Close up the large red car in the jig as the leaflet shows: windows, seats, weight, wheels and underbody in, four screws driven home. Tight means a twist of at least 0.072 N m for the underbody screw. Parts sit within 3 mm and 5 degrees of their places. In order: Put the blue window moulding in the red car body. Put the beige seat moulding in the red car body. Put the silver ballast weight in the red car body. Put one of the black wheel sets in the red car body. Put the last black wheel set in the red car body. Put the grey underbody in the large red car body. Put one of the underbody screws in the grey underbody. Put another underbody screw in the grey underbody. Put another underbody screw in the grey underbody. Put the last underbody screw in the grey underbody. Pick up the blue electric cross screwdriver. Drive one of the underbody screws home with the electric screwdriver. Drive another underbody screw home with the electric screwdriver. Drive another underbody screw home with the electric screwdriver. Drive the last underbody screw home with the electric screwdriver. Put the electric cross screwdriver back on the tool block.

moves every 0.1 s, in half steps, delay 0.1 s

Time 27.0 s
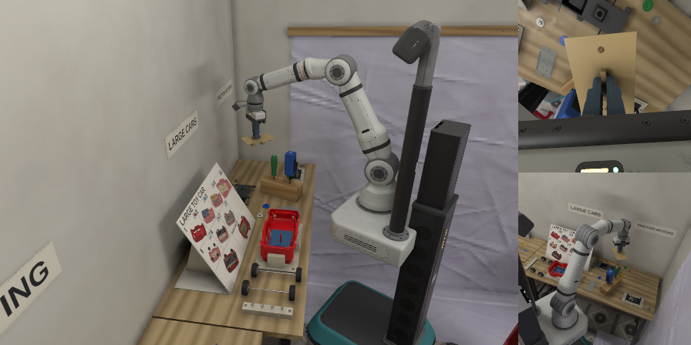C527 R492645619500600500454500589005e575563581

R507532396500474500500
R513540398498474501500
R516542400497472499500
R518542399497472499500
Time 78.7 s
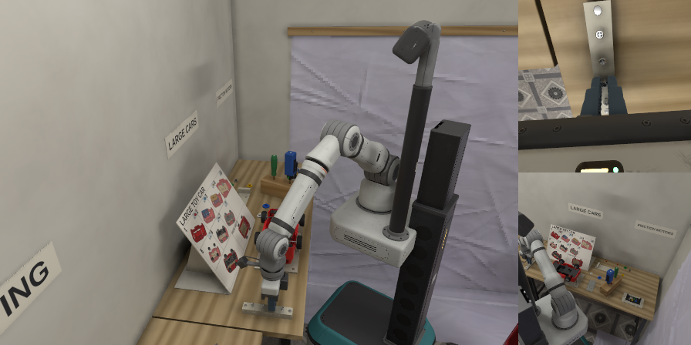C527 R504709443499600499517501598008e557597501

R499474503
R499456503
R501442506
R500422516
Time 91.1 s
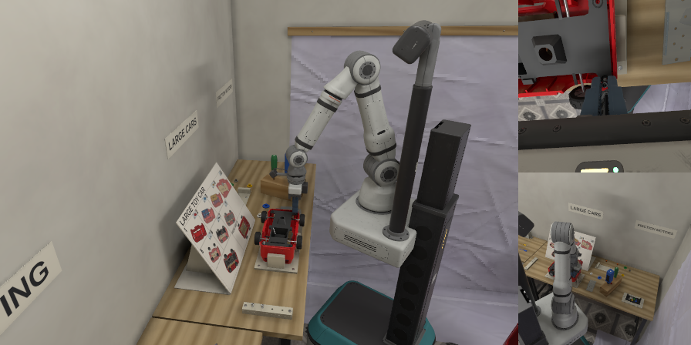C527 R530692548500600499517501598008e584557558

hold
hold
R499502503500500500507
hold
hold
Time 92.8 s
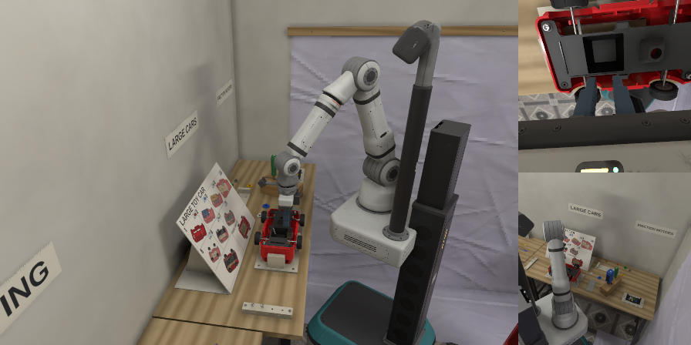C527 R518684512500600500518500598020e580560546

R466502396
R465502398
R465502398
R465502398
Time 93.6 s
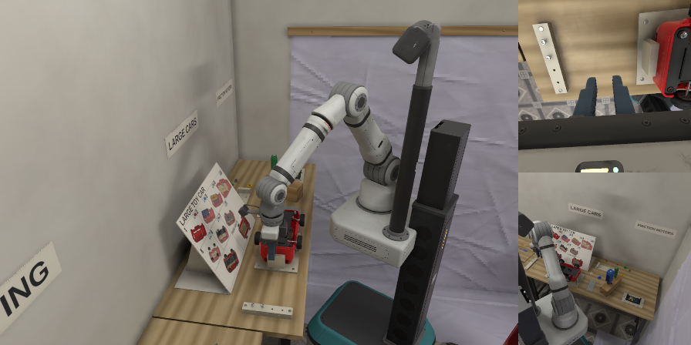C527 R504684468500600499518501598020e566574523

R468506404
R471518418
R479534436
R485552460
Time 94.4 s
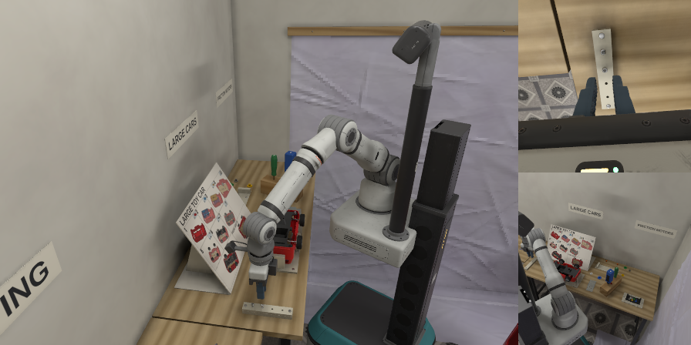C527 R496698444500600499518501598020e556594505

hold
hold
R499500503
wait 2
R499524503
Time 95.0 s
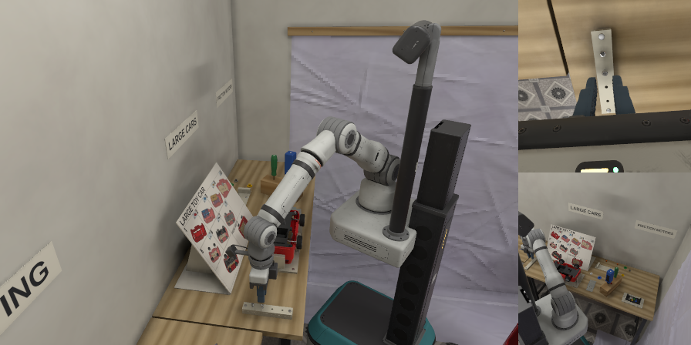C527 R497700445500600499518501598020e555596504

R499544503
R500548504
R500536504
R502518504
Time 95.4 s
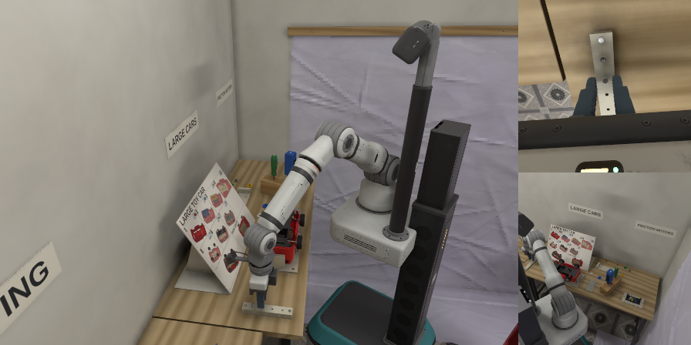C527 R496707444500600499518501598020e554599503

R501508502
hold
R499500503500500500492
hold
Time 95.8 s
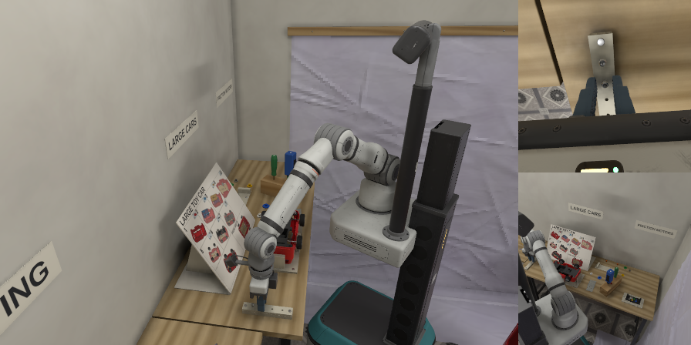C527 R496709445500600499518501598020e553600502

R502502504500500500493
R502502504500500500495
hold
R499500503500500500497
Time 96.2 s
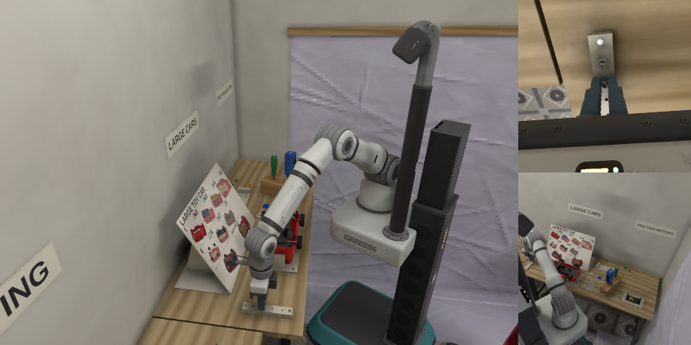C527 R496709445500600499518501598008e553600502

hold
R499500503500500500497
hold
hold
R502502504
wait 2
R499488503
R499472503
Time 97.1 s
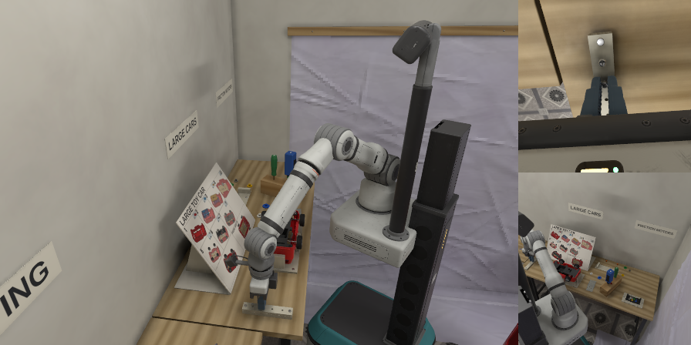C527 R496709445500600499517501598008e553600502

R499452503
R501436506
R502416517
R503406535
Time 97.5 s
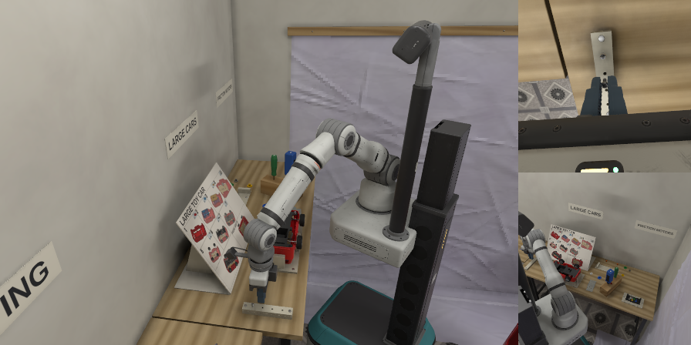C527 R496698445500600499517501598008e557593506

R506418565
R510444590
R511472608
R512490614
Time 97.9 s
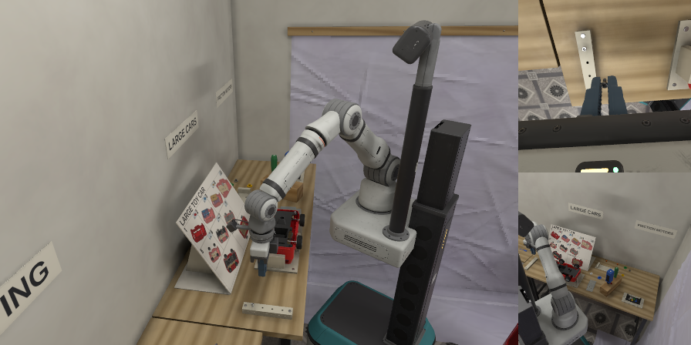C527 R498684456500600499517501598008e561583514

R514500618
R514500618
R511500617
R510502615
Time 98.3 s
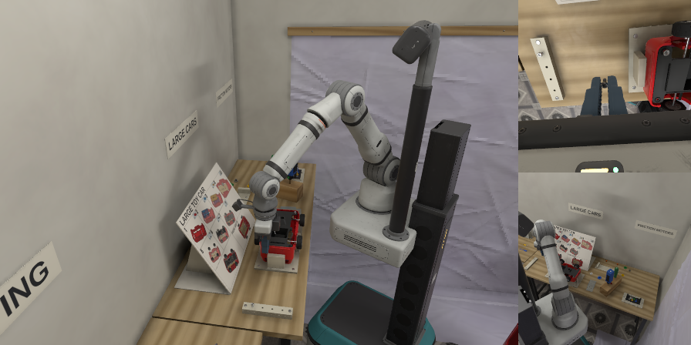C527 R500682479500600499518501598008e565573527

R511502617
R513500616
R513500616500500500500
R513502616
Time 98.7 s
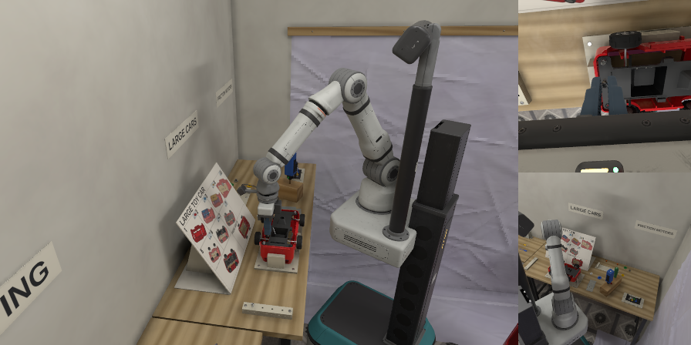C527 R502682503499600499517501598008e569566539

R511502617
R511502617
R511502617
R512502614
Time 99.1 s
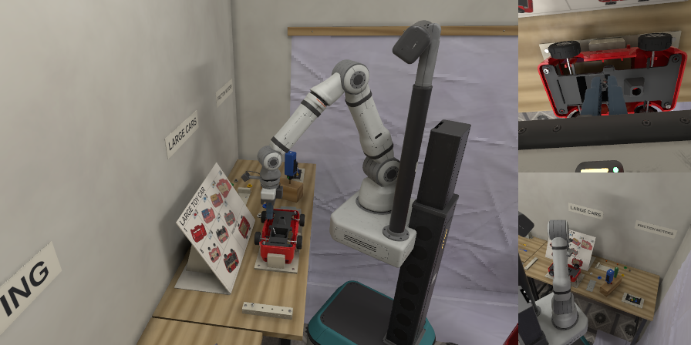C527 R505683529499600499517501598008e574562552

R510502602
R508504587
R506514561
R504524537
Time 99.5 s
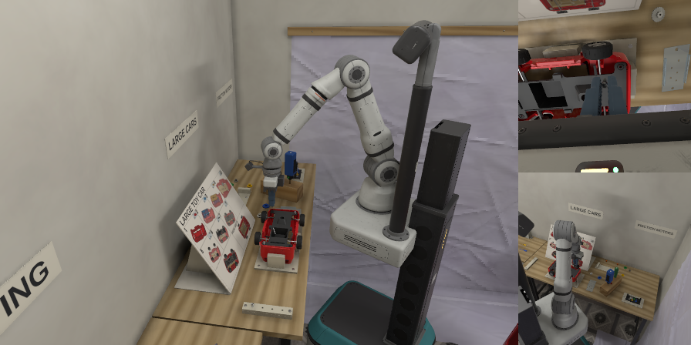C527 R507683547499600499517501598008e576560558

R502528517
R501524506
R499514503
hold
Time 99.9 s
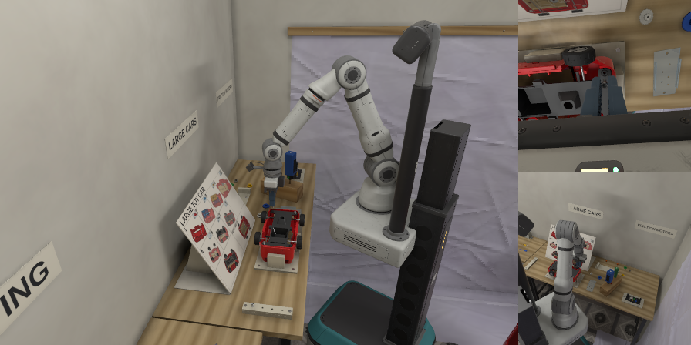C527 R508687552499600499518501598008e573561559

hold
hold
R499510503
R499516503
R499520503
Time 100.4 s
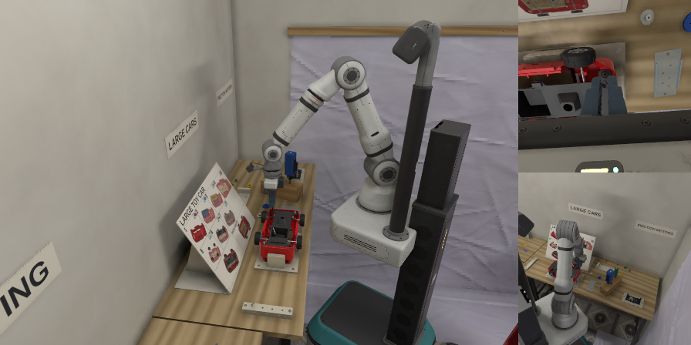C527 R507689552499600499518501598008e572562559

R499518503
R499518503
R499516503
R499512503
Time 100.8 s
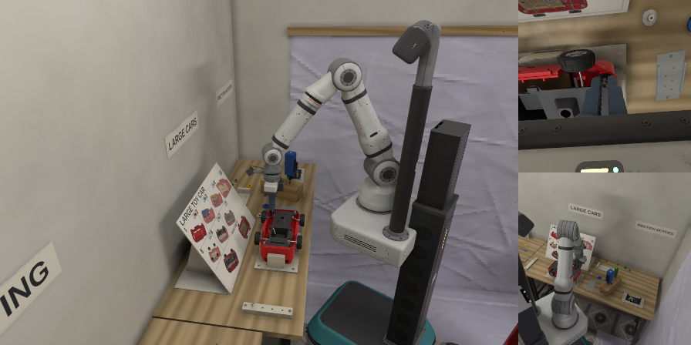C527 R507692552499600499518501598008e570563559

hold
hold
hold
R499502503499500498507
hold
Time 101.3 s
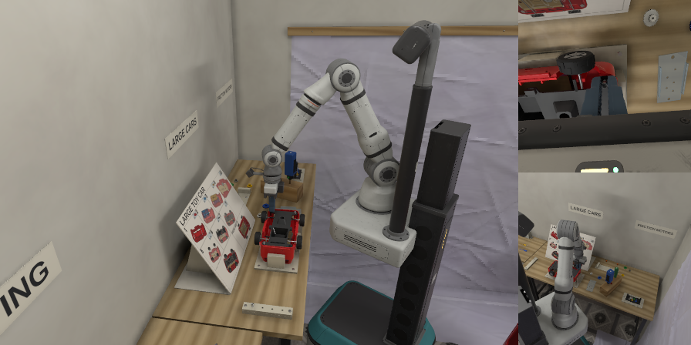C527 R507693552499600499518501598008e569564558

hold
hold
R500486500
R500460496
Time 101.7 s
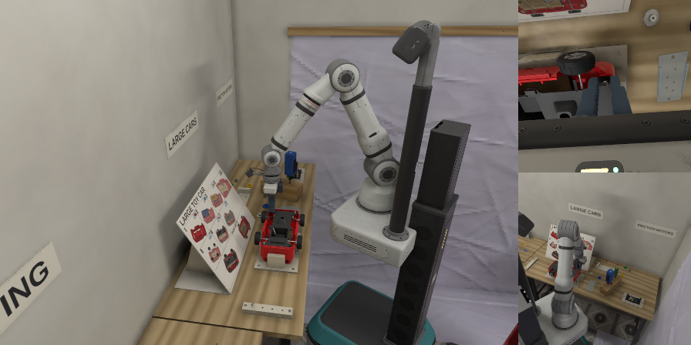C527 R507693552500600499518501598015e568564559

R496450475499500503505
R491464441
R484486411500500500500
R479498398
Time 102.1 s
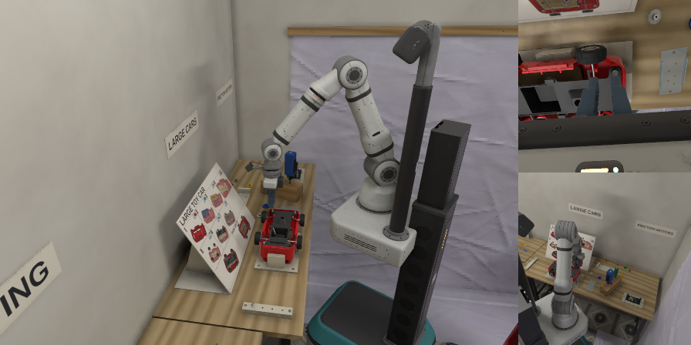C527 R506685546499600499518501598019e574561557

R480502397
R482502396
R481502394
R481502394
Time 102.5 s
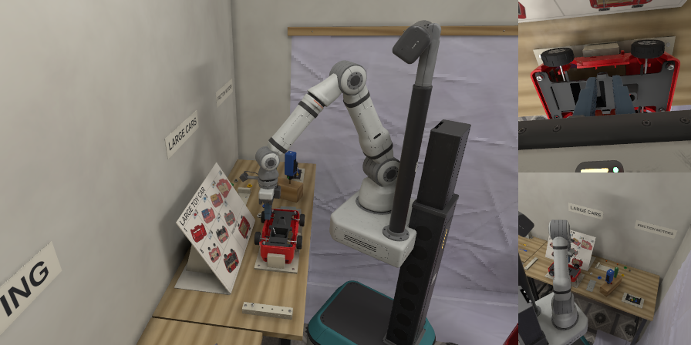C527 R502684524499600500518501598020e570564548

R481502394
R481502394
R481502394
R481502394
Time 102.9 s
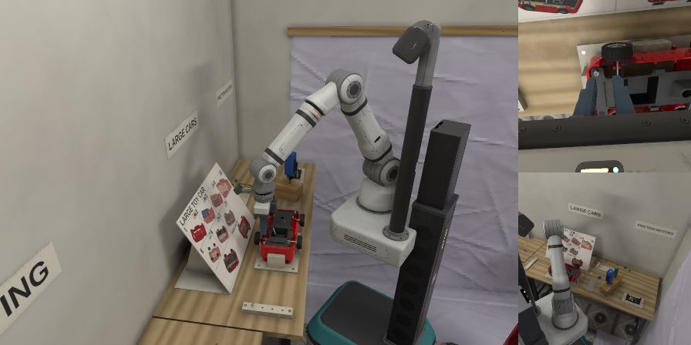C527 R498684498500600499518501598020e564570534

R479502395
R479502395
R480502397
R482502396
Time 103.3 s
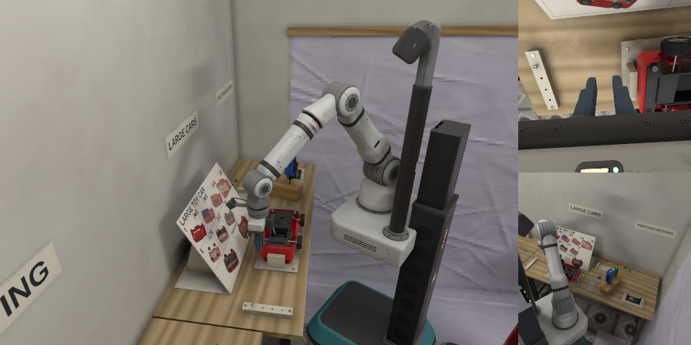C527 R494684476500600499518501598020e560578523

R482504396
R482506400
R484518416
R488534436
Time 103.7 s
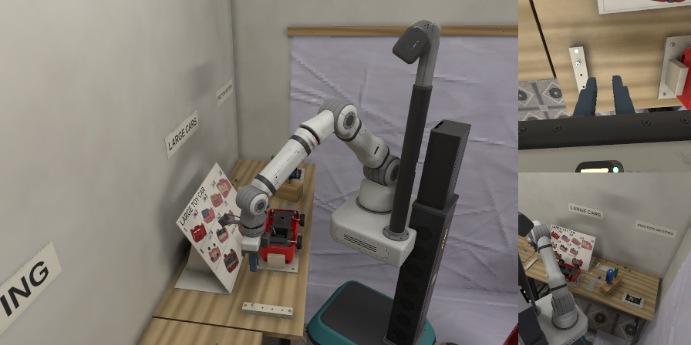C527 R491684457500600499517501598020e557587513

R493552458
R496562480
R499560494
R500546500
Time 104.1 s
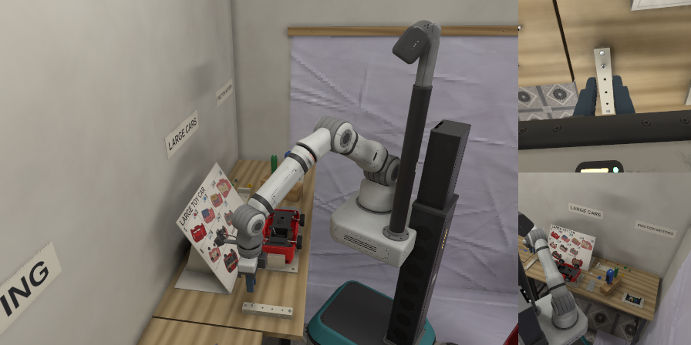C527 R489694446500600499518501598020e553597506

R502528504
hold
R500502504
hold
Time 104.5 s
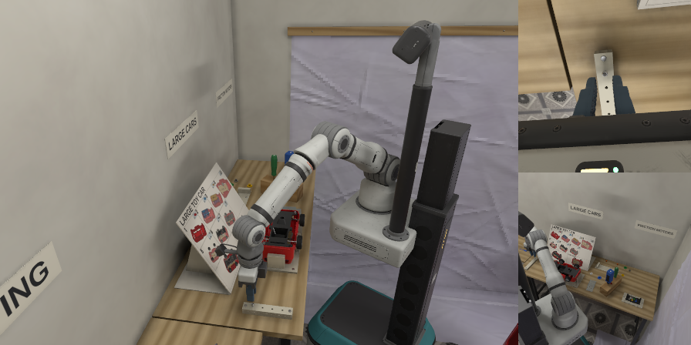C527 R489700446500600499518501598020e552600505

hold
R501524502
R502544504
R502550504
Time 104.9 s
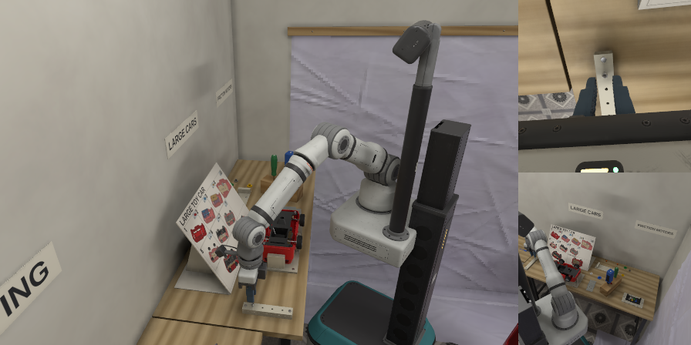C527 R489703446500600499518501598020e551600504

R502536504
R501518502
R501508502
hold
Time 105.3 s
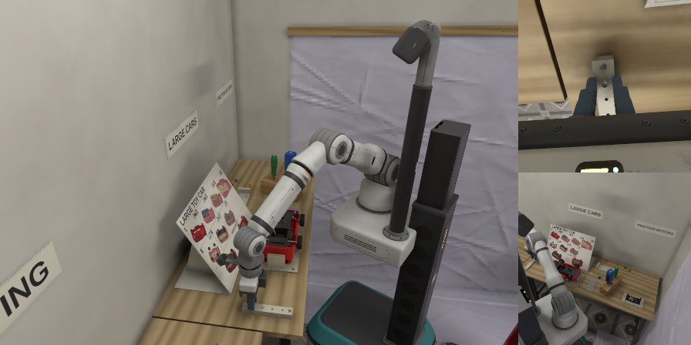C527 R489709446500600499518501598020e550604503

R500500504500500500492
hold
hold
R502500504500500500493
R501502502500500500495
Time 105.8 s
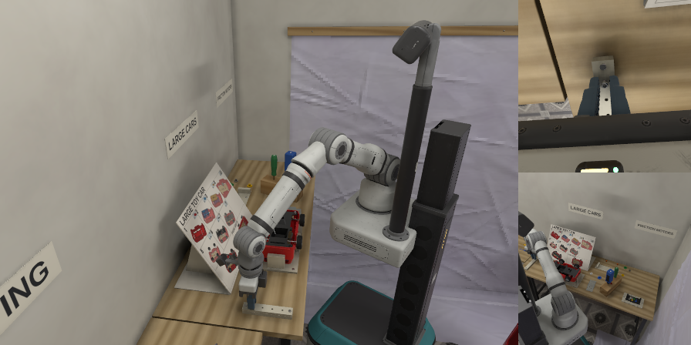C527 R489709446500600499518501598012e550604503

R501502502
R499502503500500500497
hold
R500502504500500500497
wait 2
R501488502
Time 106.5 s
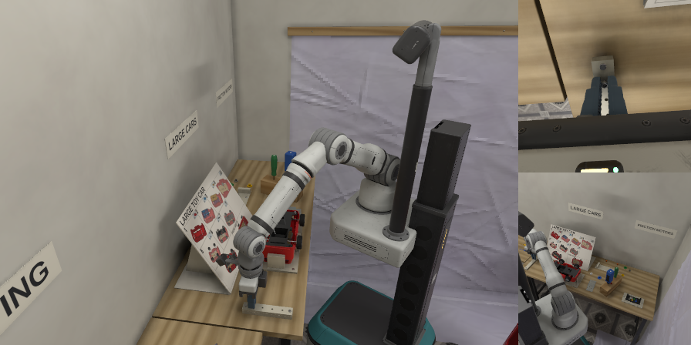C527 R489709446500600499518501598008e550604503

R501474502
R501452502
R503438505
R506418515
